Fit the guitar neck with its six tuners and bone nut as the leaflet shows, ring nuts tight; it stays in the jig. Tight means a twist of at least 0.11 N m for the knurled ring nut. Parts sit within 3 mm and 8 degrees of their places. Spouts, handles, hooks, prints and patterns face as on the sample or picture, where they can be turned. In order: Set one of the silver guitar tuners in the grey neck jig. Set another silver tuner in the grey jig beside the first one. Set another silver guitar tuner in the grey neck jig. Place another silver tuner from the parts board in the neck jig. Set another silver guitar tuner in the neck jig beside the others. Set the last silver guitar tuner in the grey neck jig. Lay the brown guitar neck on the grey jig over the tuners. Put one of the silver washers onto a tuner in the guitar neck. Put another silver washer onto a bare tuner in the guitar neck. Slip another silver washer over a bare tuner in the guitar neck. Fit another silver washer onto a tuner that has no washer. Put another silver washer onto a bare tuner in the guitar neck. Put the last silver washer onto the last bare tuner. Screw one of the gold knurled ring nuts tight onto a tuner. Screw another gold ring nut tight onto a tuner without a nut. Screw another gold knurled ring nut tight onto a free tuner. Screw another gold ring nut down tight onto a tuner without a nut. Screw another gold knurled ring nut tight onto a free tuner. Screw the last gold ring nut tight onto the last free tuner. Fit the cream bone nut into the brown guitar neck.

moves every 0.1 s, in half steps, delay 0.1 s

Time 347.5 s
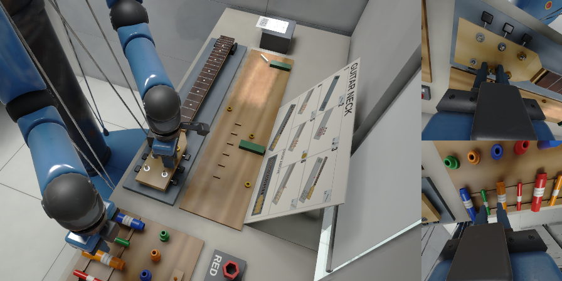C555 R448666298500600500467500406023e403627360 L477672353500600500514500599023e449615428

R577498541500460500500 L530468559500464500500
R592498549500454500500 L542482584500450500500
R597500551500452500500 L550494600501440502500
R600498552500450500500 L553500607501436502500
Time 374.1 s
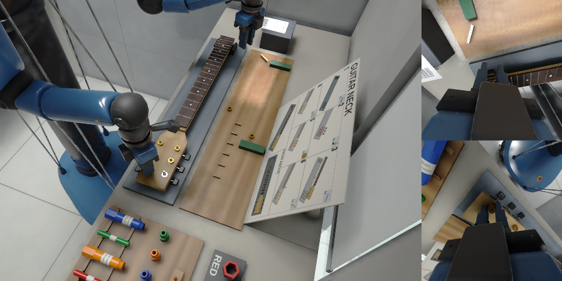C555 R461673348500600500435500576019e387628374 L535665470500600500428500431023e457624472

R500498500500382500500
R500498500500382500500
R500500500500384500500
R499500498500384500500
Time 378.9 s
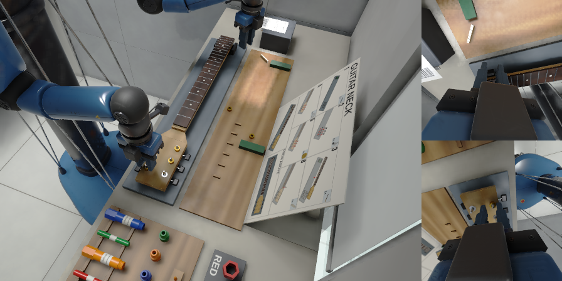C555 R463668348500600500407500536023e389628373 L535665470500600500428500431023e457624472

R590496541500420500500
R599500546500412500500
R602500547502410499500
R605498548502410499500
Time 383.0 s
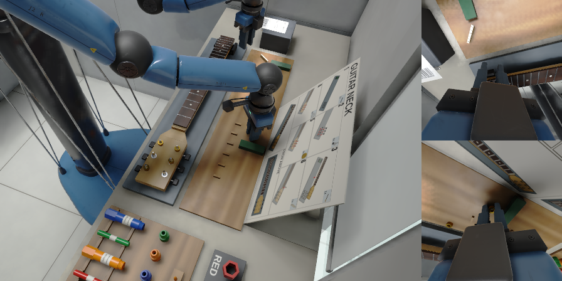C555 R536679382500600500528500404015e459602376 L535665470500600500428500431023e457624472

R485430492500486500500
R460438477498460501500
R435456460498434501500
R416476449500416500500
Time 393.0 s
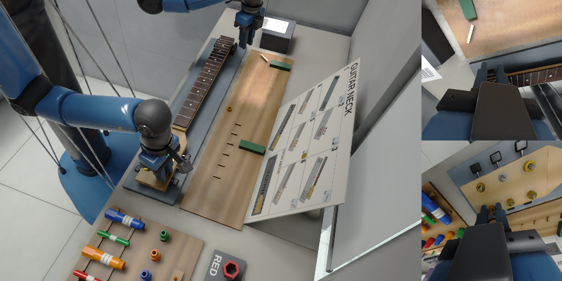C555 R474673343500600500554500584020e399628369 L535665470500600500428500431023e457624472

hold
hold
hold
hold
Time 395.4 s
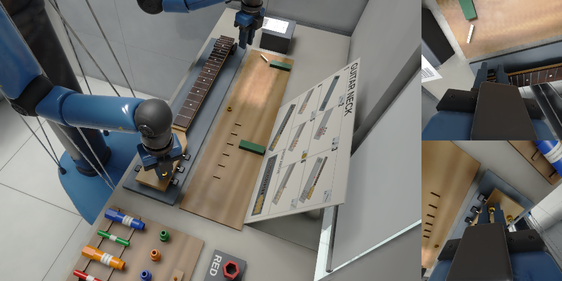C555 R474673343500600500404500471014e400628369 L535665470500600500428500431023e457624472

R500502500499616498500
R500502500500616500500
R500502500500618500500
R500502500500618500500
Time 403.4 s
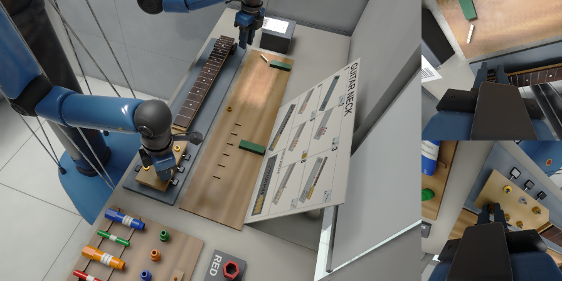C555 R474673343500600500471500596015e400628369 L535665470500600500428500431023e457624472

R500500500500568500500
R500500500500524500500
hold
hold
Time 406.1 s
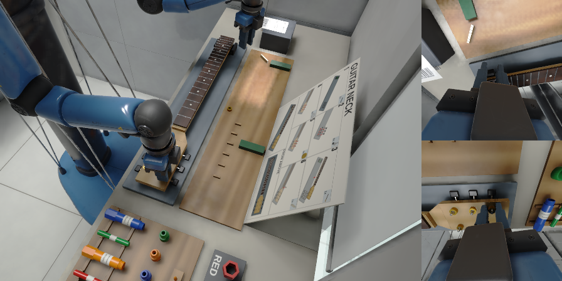C555 R474673343500600500491500400020e399628369 L535665470500600500428500431023e457624472

R499498498500432500500
hold
R500500500
hold
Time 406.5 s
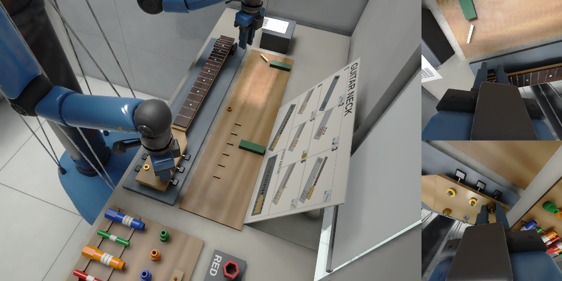C555 R474673343500600500532500405020e399628369 L535665470500600500428500431023e457624472

hold
hold
R500498500500500500480
hold
R500500500
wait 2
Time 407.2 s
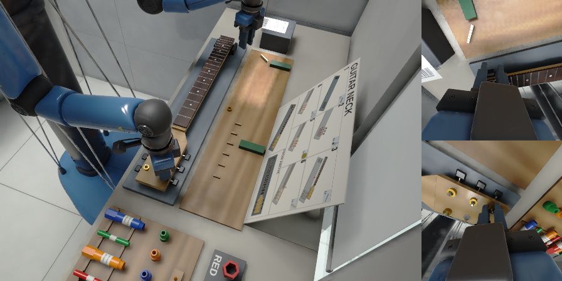C555 R474673343500600500531500405014e399628369 L535665470500600500428500431023e457624472

hold
R500500500500522500500
R500500500500564500500
R500502500500592500500
R500502500502600499500
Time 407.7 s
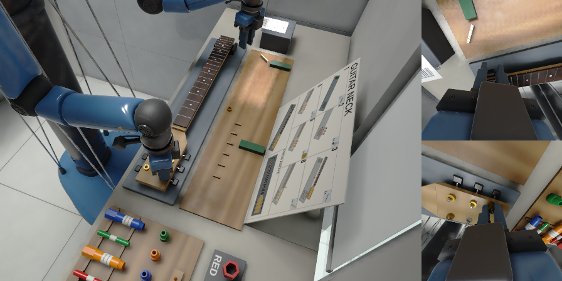C555 R474673343500600499509499400014e399628369 L535665470500600500428500431023e457624472

R500502500502600499500
R500502500500600500500
R500502500500602500500
R500502500502602499500
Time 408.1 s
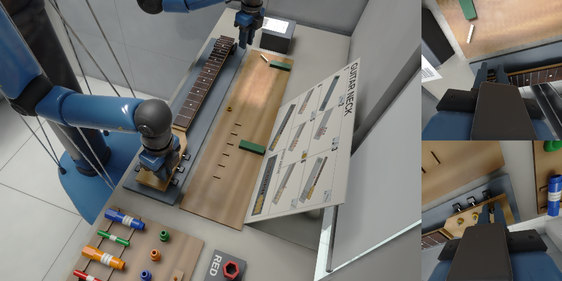C555 R474673343500600499438499422014e400628369 L535665470500600500428500431023e457624472

R500502500502602499500
R500500500500602500500
R500500500500602500500
R500500500500602500500
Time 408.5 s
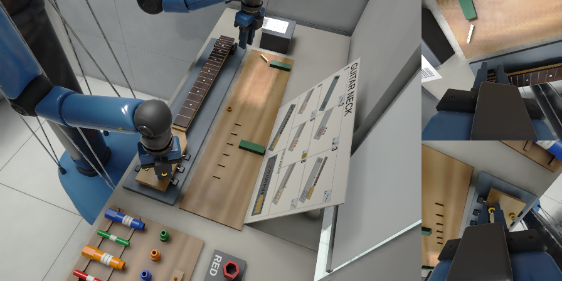C555 R474673343500600500401500488014e400628369 L535665470500600500428500431023e457624472

R500500500500580500500
R500500500500538500500
hold
hold
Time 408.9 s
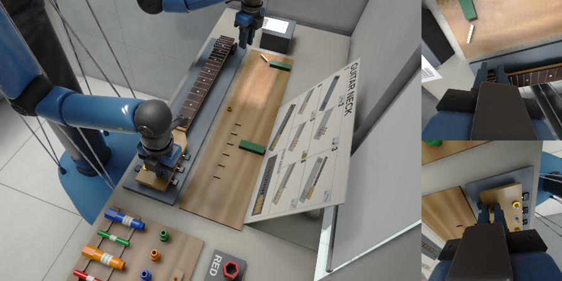C555 R474673343500600500409500541015e400628369 L535665470500600500428500431023e457624472

R500500500500546500500
R500500500500586500500
R500500500500560500500
R500500500500522500500
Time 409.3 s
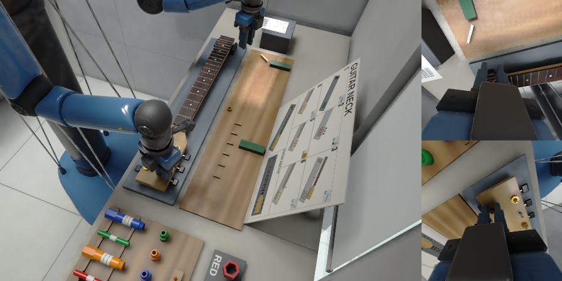C555 R474673343500600500427500568015e400628369 L535665470500600500428500431023e457624472

hold
hold
R500500500500502500510
R500500500500502500508
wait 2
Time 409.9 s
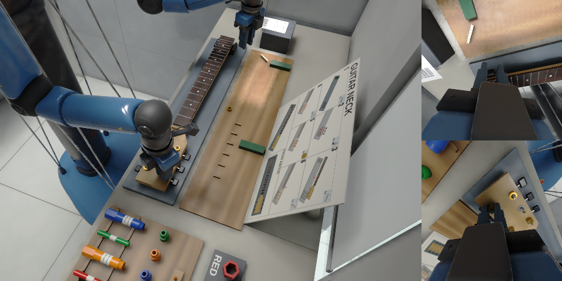C555 R474673343500600500434500575015e400628369 L535665470500600500428500431023e457624472

hold
hold
hold
hold
R501484502499496498500
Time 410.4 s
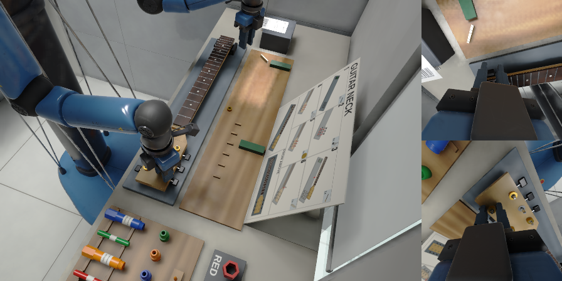C555 R474673343500600500434500575023e400628369 L535665470500600500428500431023e457624472

R506470508500490500500
R522468532500466500500
R537474555500440500500
R550484572500420500500
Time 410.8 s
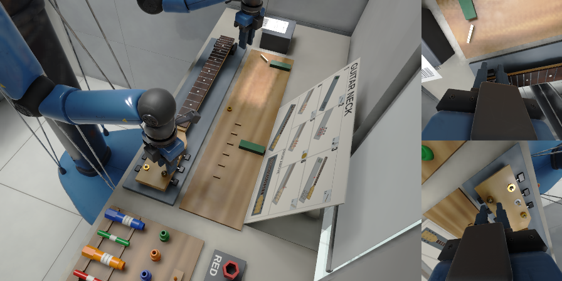C555 R477668348500600500421500561023e402628369 L535665470500600500428500431023e457624472

R557494577500412500500
R557500582501408502500
R557500583501406502500
R557500583502408499500
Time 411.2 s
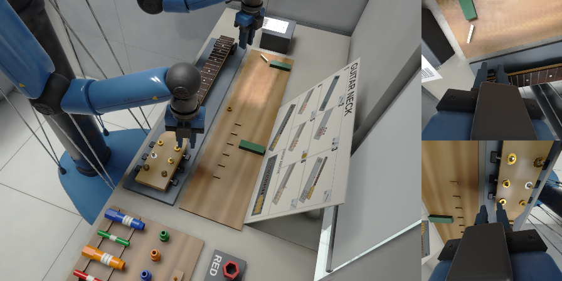C555 R489666365499600500400499498023e411627370 L535665470500600500428500431023e457624472

R557500582502408499500
R558498581502408499500
R558498581502408499500
R557500583502406499500
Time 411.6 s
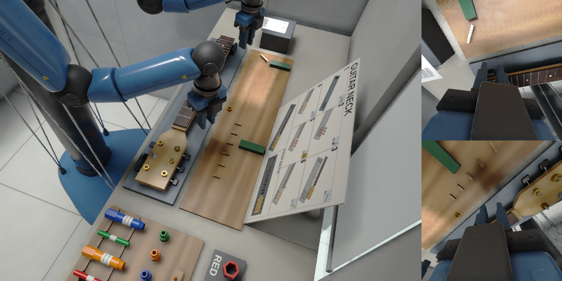C555 R502666384500600500426499433023e423624374 L535665470500600500428500431023e457624472

R557500583500406500500
R556500580500408500500
R554506576502414499500
R541520558502436499500
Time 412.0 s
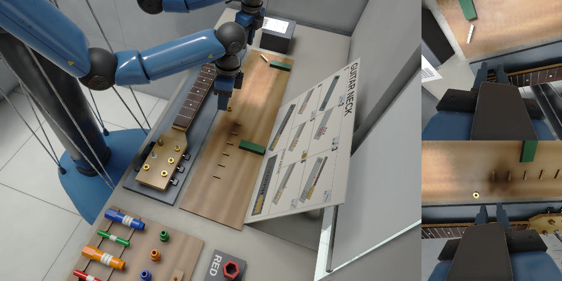C555 R515667402499600499488499401023e437617381 L535665470500600500428500431023e457624472

R525534534502460499500
R511540515501480497500
R502534504
R499520498500500500500
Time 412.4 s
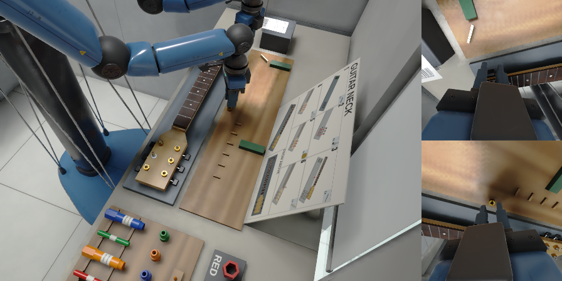C555 R520674409500600500515500401023e444613386 L535665470500600500428500431023e457624472

hold
hold
hold
hold
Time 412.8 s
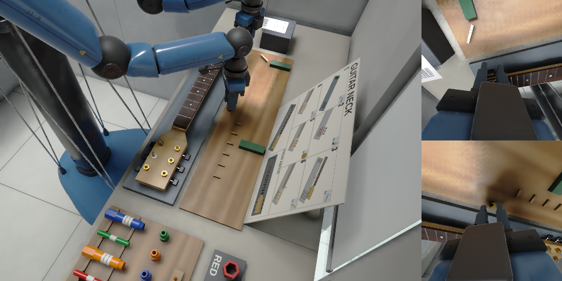C555 R520676409500600500515500401023e444613386 L535665470500600500428500431023e457624472

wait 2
R500514500
R500526500
R500528500
R500522500
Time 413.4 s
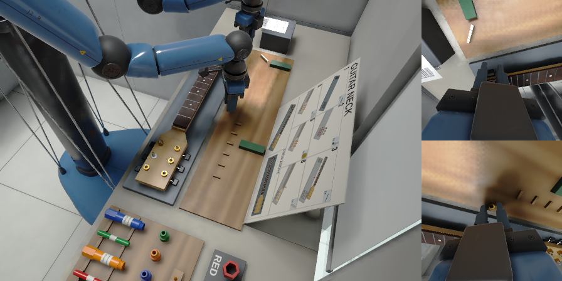C555 R520680409500600500515500401023e445612386 L535665470500600500428500431023e457624472

R498512501
hold
hold
hold
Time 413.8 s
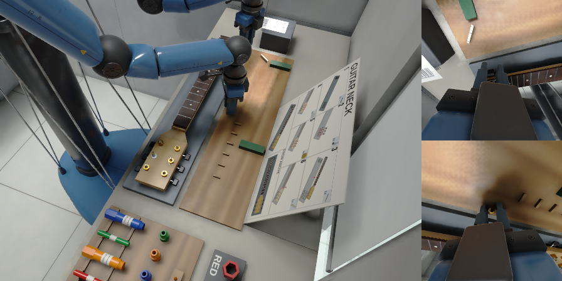C555 R520682409500600500515500401023e445612386 L535665470500600500428500431023e457624472

R500500500500500500477
hold
hold
hold
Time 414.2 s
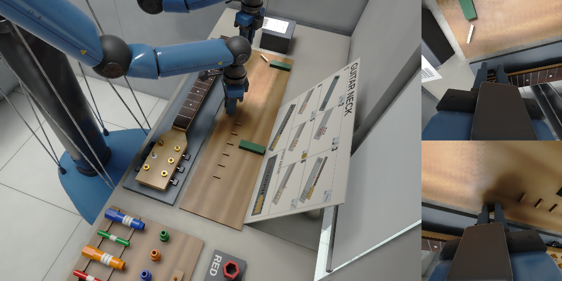C555 R520682409500600500515500401015e445612386 L535665470500600500428500431023e457624472

hold
hold
R500482500
R499462498
R496444495500494500500
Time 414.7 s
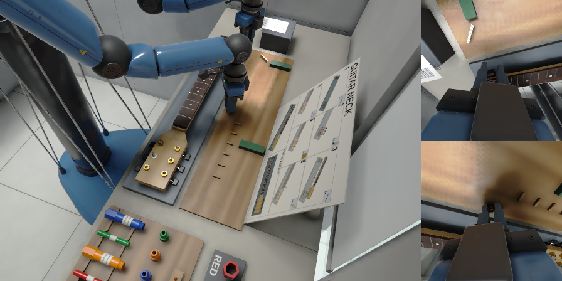C555 R520679409500600500515500401015e444612386 L535665470500600500428500431023e457624472

R489432492500486500500
R470438474500462500500
R450454455500434500500
R437474442500418500500
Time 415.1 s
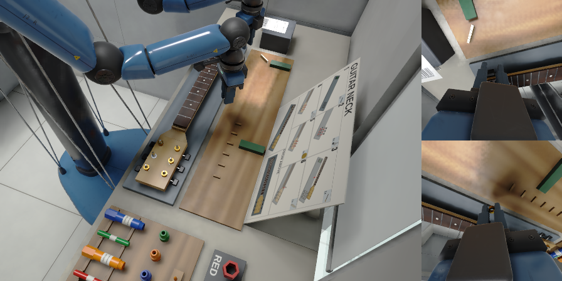C555 R516666405501600500536500407015e440615384 L535665470500600500428500431023e457624472

R430490436498410501500
R428498437498406501500
R428500437499406503500
R429502434499406503500
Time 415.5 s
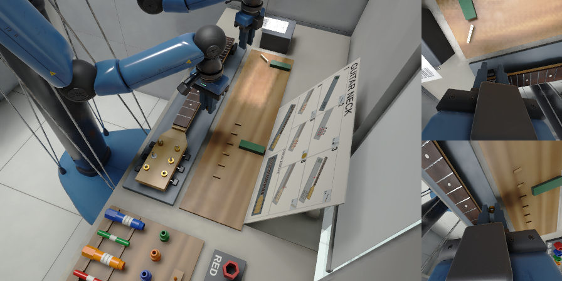C555 R500663391501600500587500451015e426623377 L535665470500600500428500431023e457624472

R430502436498408501500
R430500436498408501500
R430500436500406500500
R428502437500406500500
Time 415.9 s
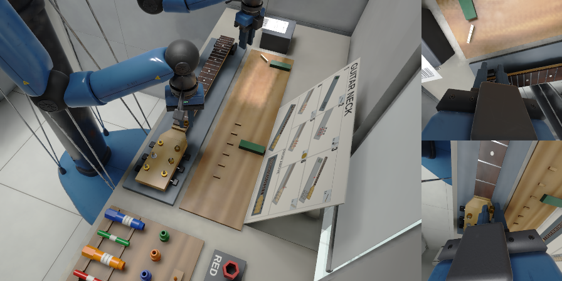C555 R485663376500600500598500520015e410627372 L535665470500600500428500431023e457624472

R429502439498408501500
R433500439498410501500
R438500443498416501500
R454500460498438501500
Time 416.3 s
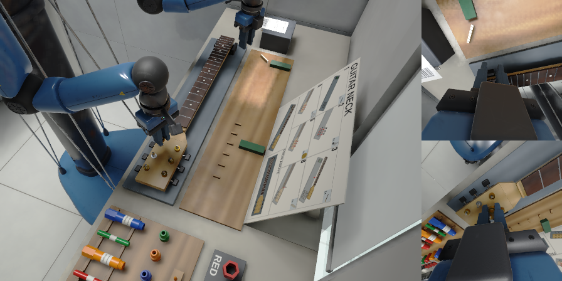C555 R469664363500600500563500578015e395628371 L535665470500600500428500431023e457624472

R472500474500460500500
R488500488500480500500
R496500497
hold
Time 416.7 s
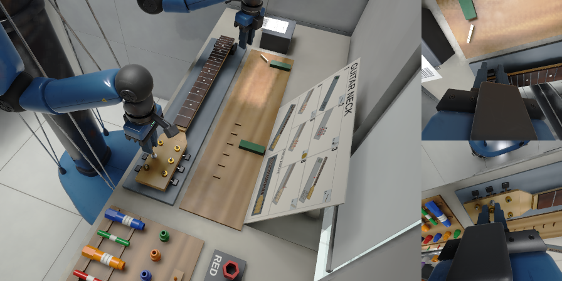C555 R464664358500600500541500591015e389628372 L535665470500600500428500431023e457624472

hold
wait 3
R504506498
R507514497
R506518499
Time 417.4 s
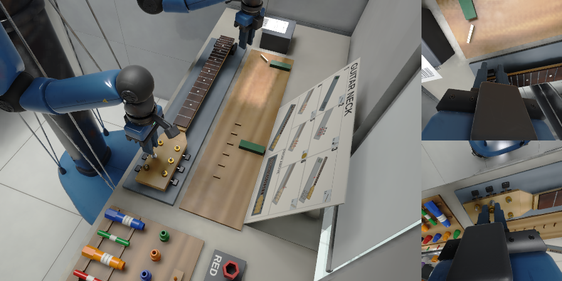C555 R464665358500600500541500591015e389628372 L535665470500600500428500431023e457624472

R503518501
R500520500
R500518500
R500516500
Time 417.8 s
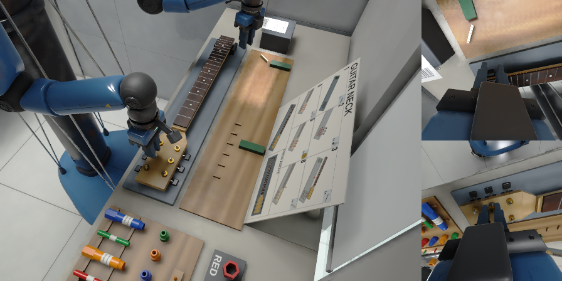C555 R465669358500600500541500591015e389628372 L535665470500600500428500431023e457624472

R500514500
R500512500
R500510500
hold
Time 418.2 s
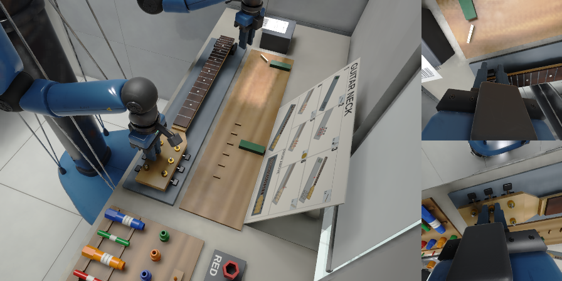C555 R465672358500600500541500591015e388628372 L535665470500600500428500431023e457624472

hold
R500500500500548500500
R500502500500598500500
R500502500500616500500
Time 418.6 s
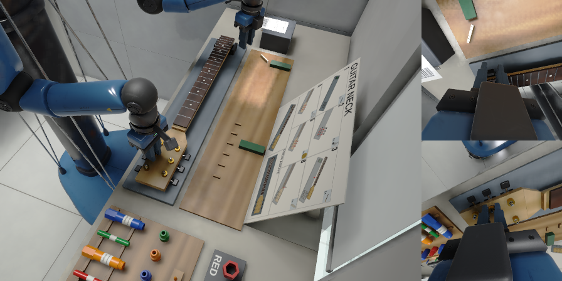C555 R465672358500600500563500578015e388628372 L535665470500600500428500431023e457624472

R500500500500616500500
R500500500500616500500
R500502500500616500500
R500502500500618500500
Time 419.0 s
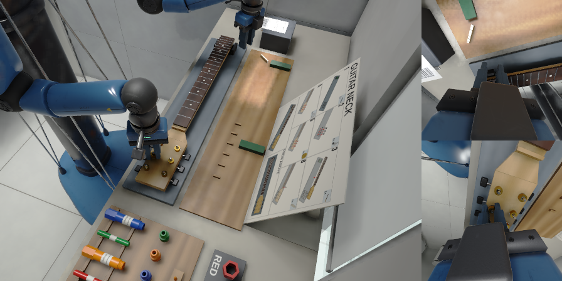C555 R465673357500600500600500500015e388628372 L535665470500600500428500431023e457624472

R500502500500618500500
R500502500500616500500
R500502500500616500500
R500502500500618500500
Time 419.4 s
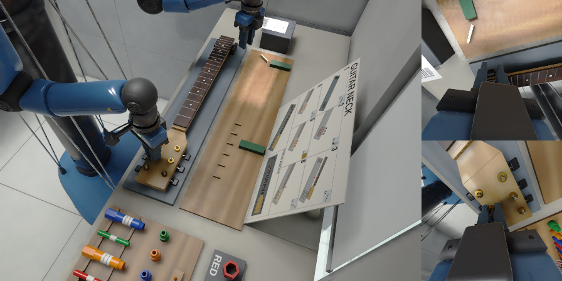C555 R465673358500600500562500422015e388628372 L535665470500600500428500431023e457624472

R500500500500618500500
R500500500500616500500
R500502500500616500500
R500502500500616500500
